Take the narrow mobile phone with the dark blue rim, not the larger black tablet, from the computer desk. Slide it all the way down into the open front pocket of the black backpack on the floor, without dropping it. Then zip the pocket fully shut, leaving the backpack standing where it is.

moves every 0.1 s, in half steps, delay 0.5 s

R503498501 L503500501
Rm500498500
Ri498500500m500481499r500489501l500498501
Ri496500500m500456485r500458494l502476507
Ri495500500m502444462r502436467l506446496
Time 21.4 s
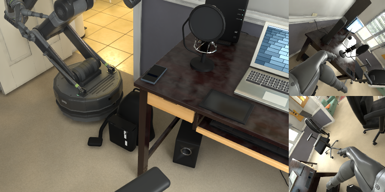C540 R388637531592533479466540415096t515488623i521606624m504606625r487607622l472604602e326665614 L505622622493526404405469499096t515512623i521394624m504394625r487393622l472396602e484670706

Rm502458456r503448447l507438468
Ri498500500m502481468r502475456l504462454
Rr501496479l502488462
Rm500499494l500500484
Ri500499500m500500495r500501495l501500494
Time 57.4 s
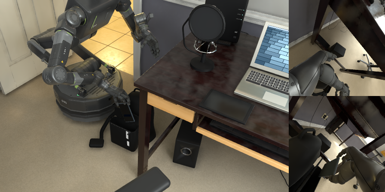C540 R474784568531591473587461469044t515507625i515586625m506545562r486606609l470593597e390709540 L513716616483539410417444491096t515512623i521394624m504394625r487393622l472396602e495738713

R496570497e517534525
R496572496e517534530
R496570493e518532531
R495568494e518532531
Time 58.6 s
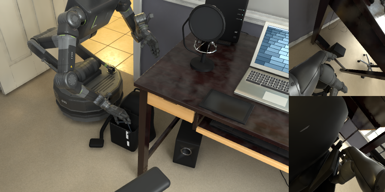C540 R473821566532591473587461469044t515506624i515586625m506545562r484615609l467603595e399726553 L513716616483539410417444491096t515512623i521394624m504394625r487393622l472396602e495738713

R498528501r500505500l499505499
R500534500r500505499l499504499
R501540502r500505499l499504499
R501540502r500505499l499504498
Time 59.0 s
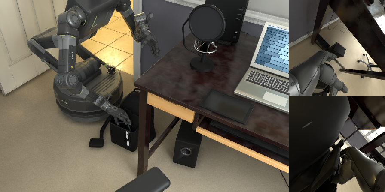C540 R473822566531591473587461469044t515506624i515586625m506545562r484615609l467603595e399727554 L513716616483539410417444491096t515512623i521394624m504394625r487393622l472396602e495738713

R500538500
R500532500
R500526500e521514523
R498520501
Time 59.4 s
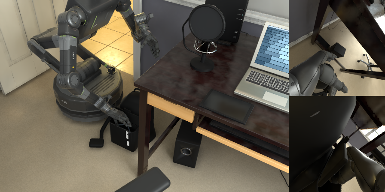C540 R473828566531591473587461469044t515506624i515586625m506545562r484623609l465610594e401731558 L513716616483539410417444491096t515512623i521394624m504394625r487393622l472396602e495738713

R500514500
R500508500
R501504502
hold
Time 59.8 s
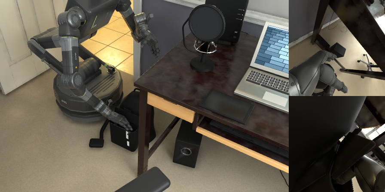C540 R473836566532591473587461469044t515506624i515586625m506545562r484627608l464613592e405734564 L513716616483539410417444491096t515512623i521394624m504394625r487393622l472396602e495738713

hold
hold
Rt497488500i499502501r499505498l500502500
Rt498495502i499499501l501501500
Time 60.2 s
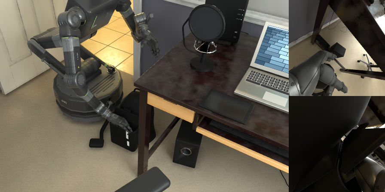C540 R473839566532591473587461469044t515506624i515586625m506545562r484627608l464613592e406736567 L513716616483539410417444491096t515512623i521394624m504394625r487393622l472396602e495738713

Rt498500502i499497501r499505498l501502500
Rt498490498i499502501r500505498l500504498
R500498500t499490497i500505500r500505498l499504498
Rt499490498i500508500r500505497l498505495
Rt500497499i500508499r499505497l496507493
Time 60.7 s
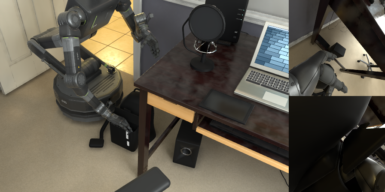C540 R473840566531591473587461469048t513502625i515586626m506545562r484629607l464614592e406736567 L513716616483539410417444491096t515512623i521394624m504394625r487393622l472396602e495738713

Ri500506499r499505496l496506493
Ri503507499r499505496l498503497
Ri505506499r500505496l501500500
Ri505504500r500503497l501499502
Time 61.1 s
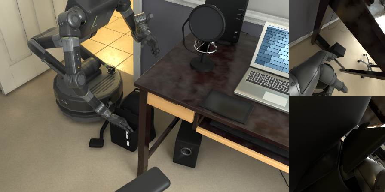C540 R473840566532591473587461469059t511493624i514589627m506545562r483636604l464618590e406736567 L513716616483539410417444491096t515512623i521394624m504394625r487393622l472396602e495738713

Ri504503500
hold
R498490501
R498478501
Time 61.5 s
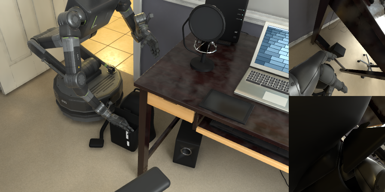C540 R473840566531591473587461469065t512492624i516598626m506545562r482643600l460624583e406736567 L513716616483539410417444491096t515512623i521394624m504394625r487393622l472396602e495738713

R499462498
R499446498
R500430500
R500414500e472454443
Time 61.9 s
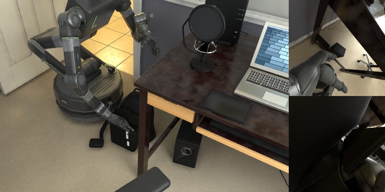C540 R473840566531591473587461469067t512491624i520602625m506545562r482645598l461624585e406736567 L513716616483539410417444491096t515512623i521394624m504394625r487393622l472396602e495738713

R502404499503500501500e474448439
R507400496507500501500e474444439
R518414491517502503500e480446447
R532432484529502504500e493448454
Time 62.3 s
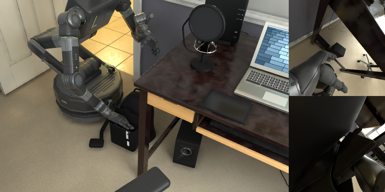C540 R473832566531591473587461469067t512491624i521602625m506545562r482645597l461623585e401731559 L513716616483539410417444491096t515512623i521394624m504394625r487393622l472396602e495738713

R540454482537502506500
R544468480541504506500
R544474480541504506500
R543476479541504506500
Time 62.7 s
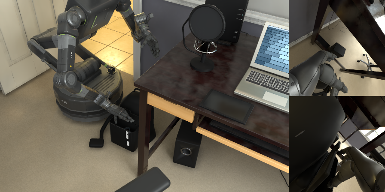C540 R473813566531592476587463468067t512491624i521602625m506545562r482645597l461623585e396720547 L513716616483539410417444491096t515512623i521394624m504394625r487393622l472396602e495738713

R543476479539504507500
R544476480539504507500
R539478483537502506500
R530480485530502505500
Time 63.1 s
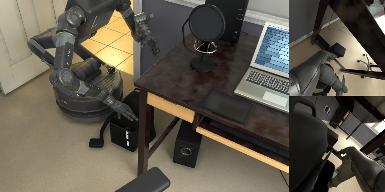C540 R481805563526596499587476458067t512491624i521602625m506545562r482645597l461623585e397712541 L513716616483539410417444491096t515512623i521394624m504394625r487393622l472396602e495738713

R520486490517502503500
R509492496507502501500
hold
hold
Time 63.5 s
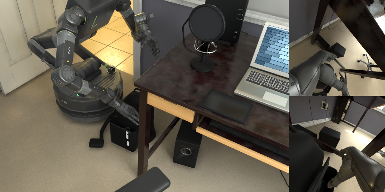C540 R490801560522594525587492451067t512491624i521602625m506545562r482645597l461623585e403706537 L513716616483539410417444491096t515512623i521394624m504394625r487393622l472396602e495738713

R505500511t503504501i494498500m500499512r501478517l504481514
R513502522t503510501i494492500r504426519l513438515
R525504537t503513501i496489500r507401485l517419484e536510509
R531508540t501511500i499489500r506423450l513439459
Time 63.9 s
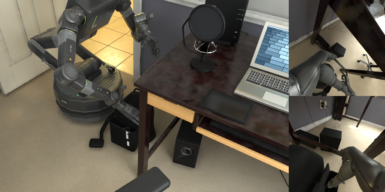C540 R493799558521591536586500449067t512491624i521602625m506545562r482645597l461623585e405704536 L513716616483539410417444491096t515512623i521394624m504394625r487393622l472396602e495738713

R528518533t501508500i500490500r504467450
R515528522t500507500i500489500
R499528503t500508500i500490500
R488522484t500510500i500490500l500500499
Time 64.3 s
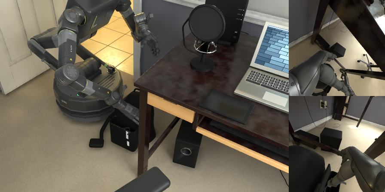C540 R495800561521591535586500449057t514498625i515596626m506543573r485596620l470582604e408705537 L513716616483539410417444491096t515512623i521394624m504394625r487393622l472396602e495738713

R480514468502500499500t499510500i500488500
R476510461505500497500t499509500i500487500
R476512456512500492500t499509500i500493500
R473518455515500490500t500511499i500494499
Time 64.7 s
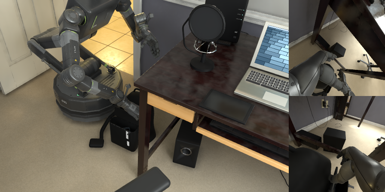C540 R500804567521591535586500449039t515509625i515583626m506544574r490540567l479539560e413710540 L513716616483539410417444491096t515512623i521394624m504394625r487393622l472396602e495738713

R473526460t500509498i501488497m500500499r500500499l500500499
R478532464t502522493i504474491m500500497r500500497l500500497
R484536472t503532486i506466484
R488536481i505475487m500500497r500500497l501500497
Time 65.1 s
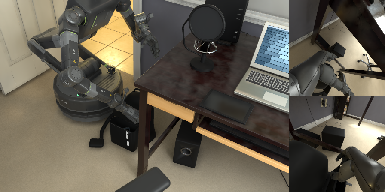C540 R496807560522590538586500450021t515520625i515569626m506544574r490540566l479539560e407712541 L513716616483539410417444491096t515512623i521394624m504394625r487393622l472396602e495738713

R494530487t498491503i497516505m500500502r500500502l500500502
R495526494t499489504i497517506r500500502l500500502
R496520496500500500500i498516505
R497514499i499508502m500500501r500501501l500500501
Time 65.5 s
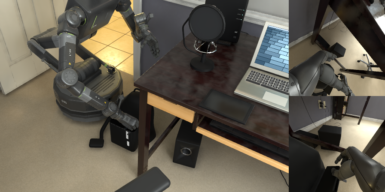C540 R491813553525587543586500450000t517537621i518550621m506544572r490540564l479539558e402719546 L513716616483539410417444491096t515512623i521394624m504394625r487393622l472396602e495738713

hold
R496508504t496497501 L500500500
R494502501t495496501
R487496495t494496501
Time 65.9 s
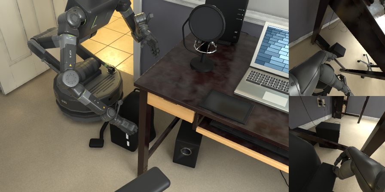C540 R490820550525587543586500449005t516532623i516561625m506544574r490540565l478539559e403723550 L513716616483539410417444491096t515512623i521394624m504394625r487393622l472396602e495738713

R477492485501500497500t493494501
R468490476503500496500t493494501
R462500472508500494500
R462512472513500491500t500501500
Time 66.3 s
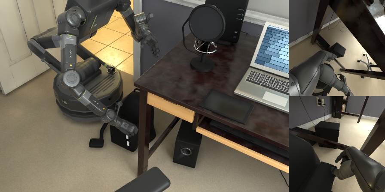C540 R489820549525586544586500449007t519532624i515565626m506544574r490540566l478539559e403723550 L513716616483539410417444491096t515512623i521394624m504394625r487393622l472396602e495738713

R467518478514500493500t503502500
R475512486511500495500t503503500
R487504491
hold
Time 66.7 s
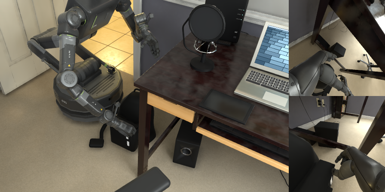C540 R485819546526585545586500450012t512527625i515565626m506544574r490540566l478539559e399723550 L513716616483539410417444491096t515512623i521394624m504394625r487393622l472396602e495738713

hold
hold
R501504506
R505510511
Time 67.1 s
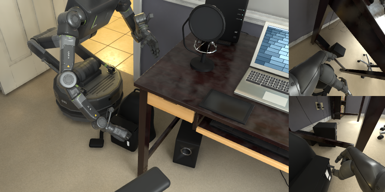C540 R479822542530580552586500450011t515529625i515565626m506544574r490540566l478539559e399726553 L513716616483539410417444491096t515512623i521394624m504394625r487393622l472396602e495738713

R508516516
R508516516
R507514514
R505510511
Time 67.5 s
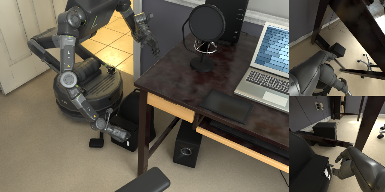C540 R479823542530580552586500450010t515530625i515565626m506544574r490540566l478539559e400727554 L513716616483539410417444491096t515512623i521394624m504394625r487393622l472396602e495738713

hold
hold
hold
Rt500504500i500497500
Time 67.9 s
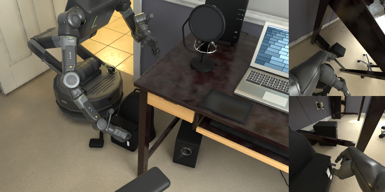C540 R480826545530580552586500450010t515530625i515565626m506544574r490540566l478539559e403729557 L513716616483539410417444491096t515512623i521394624m504394625r487393622l472396602e495738713

Rt500506500i500495500
Ri500495500
Rt500506500i500495500
Rt500505500i501495500
Rt500505500i501495500
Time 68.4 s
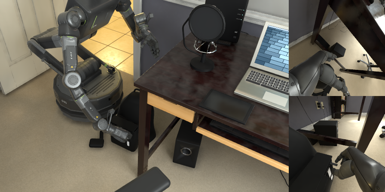C540 R481827546530580552586500450009t515530625i515565626m506544574r490540566l478539559e404730558 L513716616483539410417444491096t515512623i521394624m504394625r487393622l472396602e495738713

Rt500506500i501494500
Rt500503499
Rt501506498i501495498m500500499r500500499
Rt501507497i501493497m500500497r500500497l501500497
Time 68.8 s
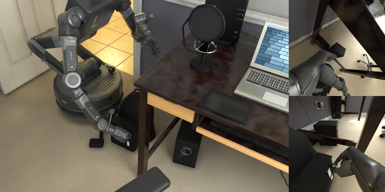C540 R481827546530580552586500450000t515537625i516559626m506544574r490540566l478539559e404730558 L513716616483539410417444491096t515512623i521394624m504394625r487393622l472396602e495738713

R499498503t501508497
R490496507t501509497i501492497m500500497r500500497
R481494512t501509498m500500497r500500497l500500498
R467496519i502490497m500500497l500500498
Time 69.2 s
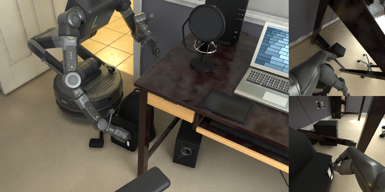C540 R481827546530580552586500450000t515540625i516555627m506544574r490540566l478539559e404730558 L513716616483539410417444491096t515512623i521394624m504394625r487393622l472396602e495738713

R458496523i502489497m500500497r500500497l500501498
R452496528t501509497i502487496m500500497r500500497l501501498
R450496529i502485495m500500497l501501498
R450496529t501511496m500500497r500501498l500501498
